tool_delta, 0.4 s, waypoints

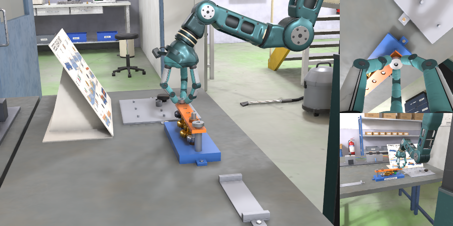R 26 331 1294, 0 100 0, 94 0 35, 22, tips 0 -20 152, 17 10 152, -16 10 152. Camera 429, -1 28 96, 100 2 0

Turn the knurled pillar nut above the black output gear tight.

R501500499500500507485t500510495i487492494m512493494
